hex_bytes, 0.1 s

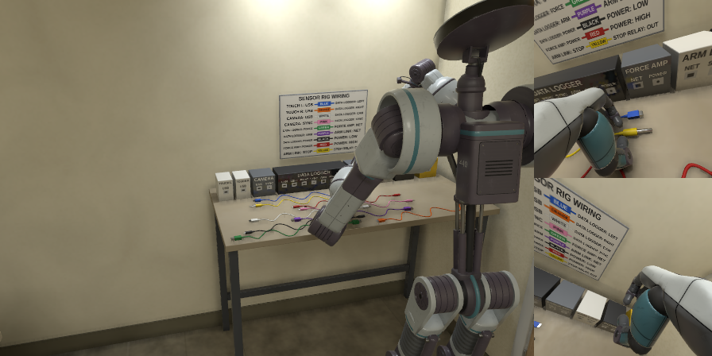R 628 458 1973, 0 100 0, -8 0 100, 11, tips 24 36 133, 26 80 135, 8 54 93. L 404 819 1882, 21 97 13, 52 0 -85, 10, tips 24 -37 133, 26 -80 135, 8 -55 93. Base. Camera 817, -1 36 93, 100 2 0

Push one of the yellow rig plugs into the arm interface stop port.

800800800800800800E8D800800800800800800800800800800800800800800800F698007ED800806813800800800800800800800
